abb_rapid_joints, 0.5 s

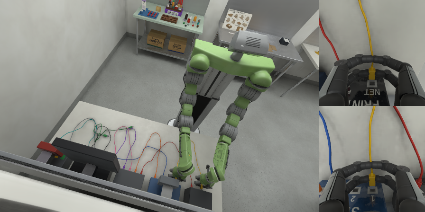R joints -7 36 19 47 136 124 53, 651 -128 33, 3 0 -100, -1 100 0, 0, tips 18 -6 129, 18 4 129, -18 13 130, -18 -13 130. L joints -15 34 31 32 141 115 67, 650 53 32, 6 1 -100, 0 100 1, 0, tips 18 6 129, 18 -3 129, -18 -12 130, -18 14 130. Torso joints 724. Base. Camera 893 -345 1124, -59 -3 -81, -23 96 14
T_ROB_R: MoveAbsJ [-7.1,36.1,19.3,46.6,136.3,124.3,53.3], vmax, fine, tool0;
T_ROB_R: g_MoveTo 0.0;
T_ROB_R: Set_thumb [18.1,-5.5,128.9];
T_ROB_R: Set_index [18.4,3.6,128.8];
T_ROB_R: Set_middle [-18.4,13.2,129.6];
T_ROB_R: Set_ring [-18.4,-12.9,129.9];
T_ROB_L: MoveAbsJ [-14.9,34.0,31.2,32.0,140.6,114.6,67.0], vmax, fine, tool0;
T_ROB_L: g_MoveTo 0.0;
T_ROB_L: Set_thumb [18.0,5.9,128.9];
T_ROB_L: Set_index [18.4,-3.3,128.8];
T_ROB_L: Set_middle [-18.4,-12.4,129.7];
T_ROB_L: Set_ring [-18.4,13.7,130.1];
Set_torso [723.8];
Set_base [0.0,0.0,0.0];

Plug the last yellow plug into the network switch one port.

T_ROB_R: MoveAbsJ [-7.1,40.3,16.1,43.7,138.1,120.6,55.4], vmax, fine, tool0;
T_ROB_R: g_MoveTo 0.2;
T_ROB_R: Set_thumb [18.1,14.7,110.9];
T_ROB_R: Set_index [18.4,-26.0,100.6];
T_ROB_R: Set_middle [-18.4,-19.6,102.3];
T_ROB_R: Set_ring [-18.4,20.5,101.0];
T_ROB_L: MoveAbsJ [-14.3,39.1,26.7,29.4,142.2,111.6,68.1], vmax, fine, tool0;
T_ROB_L: g_MoveTo 0.5;
T_ROB_L: Set_thumb [18.3,-14.2,111.7];
T_ROB_L: Set_index [18.4,27.2,99.6];
T_ROB_L: Set_middle [-18.4,19.6,101.1];
T_ROB_L: Set_ring [-18.4,-19.4,101.1];
Set_base [0.0,-0.2,0.0];
